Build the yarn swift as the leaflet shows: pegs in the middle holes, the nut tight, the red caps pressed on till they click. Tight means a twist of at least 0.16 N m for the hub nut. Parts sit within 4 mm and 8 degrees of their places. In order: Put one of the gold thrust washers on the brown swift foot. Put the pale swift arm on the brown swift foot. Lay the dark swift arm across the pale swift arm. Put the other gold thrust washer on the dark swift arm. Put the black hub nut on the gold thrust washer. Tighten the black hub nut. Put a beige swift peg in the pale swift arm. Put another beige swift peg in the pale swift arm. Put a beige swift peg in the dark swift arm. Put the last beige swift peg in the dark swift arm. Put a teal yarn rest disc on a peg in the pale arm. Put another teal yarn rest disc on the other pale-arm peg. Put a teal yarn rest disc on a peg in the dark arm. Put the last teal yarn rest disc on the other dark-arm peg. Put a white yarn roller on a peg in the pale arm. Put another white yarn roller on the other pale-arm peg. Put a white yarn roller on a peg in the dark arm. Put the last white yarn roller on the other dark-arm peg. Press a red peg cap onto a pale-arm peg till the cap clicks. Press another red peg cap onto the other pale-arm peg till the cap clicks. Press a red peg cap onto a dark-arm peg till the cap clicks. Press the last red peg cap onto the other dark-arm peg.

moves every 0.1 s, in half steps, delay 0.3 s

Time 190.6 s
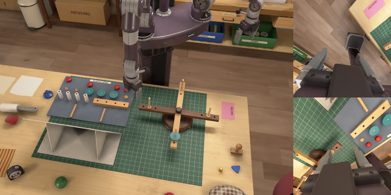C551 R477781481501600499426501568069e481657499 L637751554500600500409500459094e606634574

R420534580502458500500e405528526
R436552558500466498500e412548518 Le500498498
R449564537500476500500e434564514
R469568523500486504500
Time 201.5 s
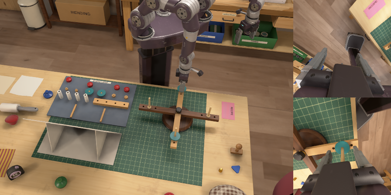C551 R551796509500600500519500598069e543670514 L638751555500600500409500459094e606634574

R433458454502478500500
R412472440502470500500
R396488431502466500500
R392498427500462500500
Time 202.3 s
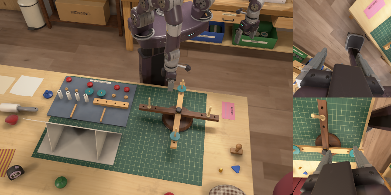C551 R526779491500600500489500599069e520653502 L637751554500600500409500459094e606634574

R369500477500452498500e436502502 Le502498498
R368500491500452498500e392504503 Le504496496
R368502511500452498500
R369504527498452500500
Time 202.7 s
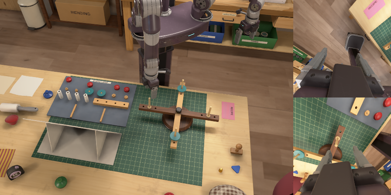C551 R500780481500600500457500590069e499654492 L638751554500600500409500459094e606635574

R375506547498454502500
R380504559500456502500
R386504571500458500500
R390502577500460500500e408506566
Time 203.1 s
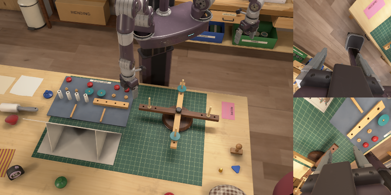C551 R472781482501600500428501569069e475655494 L637751554500600500409500459094e606634574

R394508579498460500500e416512576 Le498502500
R400520579498462500500e420522572
R418542570500470500500
R435562554500476500500
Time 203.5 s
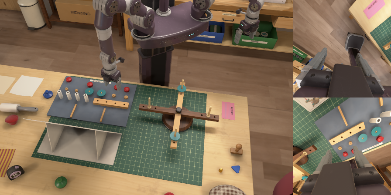C551 R447783496500600500410500544069e454657504 L637751554500600500409500459094e606634574

R453568533500484500500e437568520 Le498500500
R472564515500492500500e456564507
R486554506500496502500e474554497
R496544502
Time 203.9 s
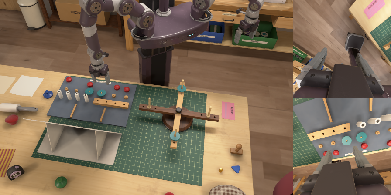C551 R430792512501600500402501521069e436666515 L637751555500600500409500459094e606634574

R500530500
R502518502
hold
hold
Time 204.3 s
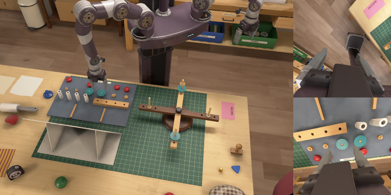C551 R426805514501600500401501517069e429678516 L637750554500600500409500459094e606635574

hold
R502500500
hold
R500502500
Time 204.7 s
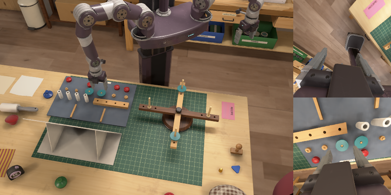C551 R426807514500600500402500517069e428681515 L637751555500600500409500459094e606635574

R500510502
R502522502
R502538504
R502546504
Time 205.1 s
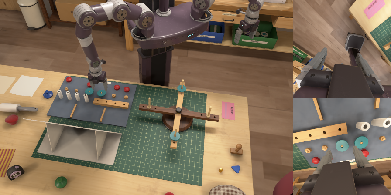C551 R426808514500600500402500517069e428681515 L637751555500600500409500459094e606635574

R502542502
R502532502
R502522502
R502512502500500502493
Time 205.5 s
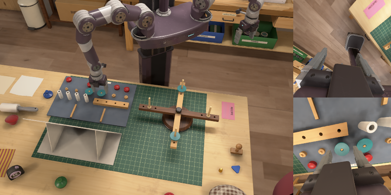C551 R426818514500600500402500517069e426691514 L637751555500600500409500459094e606635574

R502504500
R502500500500500500493
hold
R500498502500500500493
